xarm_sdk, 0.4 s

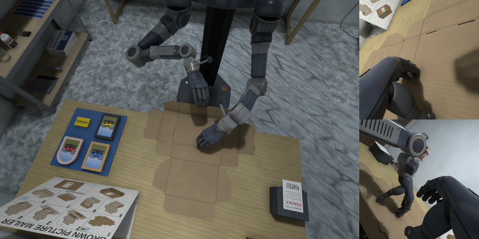R 493 -22 942, 60 14 -79, 65 50 58, 62, tips 16 8 125, 21 85 126, 4 85 125, -12 86 122, -27 88 109. L 622 42 817, 1 0 -100, -60 80 -1, 83, tips 14 1 125, 21 -98 125, 4 -95 125, -12 -99 122, -28 -99 105. Base. Camera 898 -29 1668, -38 -9 -92, -19 98 -2
right.set_servo_cartesian([492.6, -22.4, 942.2, 143.9, 11.9, 119.0])
right.set_gripper_position(550)
right.move_thumb(15.7, 8.1, 124.7)
right.move_index(20.9, 85.3, 125.6)
right.move_middle(4.1, 85.2, 125.4)
right.move_ring(-12.4, 85.9, 121.7)
right.move_little(-27.2, 87.9, 109.4)
left.set_servo_cartesian([622.3, 41.9, 816.8, -179.6, 0.4, -142.8])
left.set_gripper_position(734)
left.move_thumb(13.9, 0.9, 125.1)
left.move_index(20.7, -98.4, 125.4)
left.move_middle(3.8, -95.5, 124.9)
left.move_ring(-12.4, -99.5, 121.6)
left.move_little(-28.2, -99.1, 105.1)
base.move(0.0, 0.0, 0.0)

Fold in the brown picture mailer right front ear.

right.set_servo_cartesian([478.2, -59.2, 937.3, 151.3, 3.6, 117.3])
right.set_gripper_position(494)
right.move_thumb(15.3, 14.4, 124.8)
right.move_index(20.9, 82.0, 125.6)
right.move_middle(4.1, 82.9, 125.4)
right.move_ring(-12.4, 85.8, 121.7)
right.move_little(-27.2, 86.9, 109.4)
left.set_servo_cartesian([621.0, 43.6, 808.3, -180.1, 0.0, -142.7])
left.set_gripper_position(771)
left.move_thumb(15.4, 3.3, 124.1)
left.move_index(20.6, -98.4, 125.5)
left.move_middle(3.7, -98.3, 124.9)
left.move_ring(-12.5, -100.1, 121.6)
left.move_little(-28.2, -100.0, 105.0)
